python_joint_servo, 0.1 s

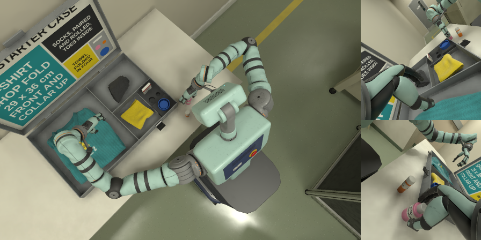R joints 89 57 -52 135 106 -78 38, 394 -20 55, 0 0 -100, 16 99 0, 47, tips 13 10 104, 18 69 105, 3 69 105. L joints 53 79 10 83 155 -123 -2, 530 403 168, 6 -14 -99, -40 90 -15, 47, tips 12 -10 104, 18 -69 105, 3 -70 105. Torso joints 95. Base. Camera 106 271 1220, 19 -16 -97, -64 -77 0
right.servo_j([1.546, 1.003, -0.909, 2.356, 1.849, -1.359, 0.670])
right.gripper.move(0.047)
right.move_thumb(0.013, 0.010, 0.104)
right.move_index(0.018, 0.069, 0.105)
right.move_middle(0.003, 0.069, 0.105)
left.servo_j([0.919, 1.372, 0.167, 1.452, 2.706, -2.140, -0.032])
left.gripper.move(0.047)
left.move_thumb(0.012, -0.010, 0.104)
left.move_index(0.018, -0.069, 0.105)
left.move_middle(0.003, -0.070, 0.105)
torso.move(0.095)
base.move(0.000, 0.000, 0.000)

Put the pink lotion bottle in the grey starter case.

right.servo_j([1.540, 1.002, -0.911, 2.356, 1.842, -1.357, 0.666])
right.move_thumb(0.012, 0.010, 0.104)
right.move_index(0.018, 0.070, 0.105)
right.move_middle(0.003, 0.070, 0.106)
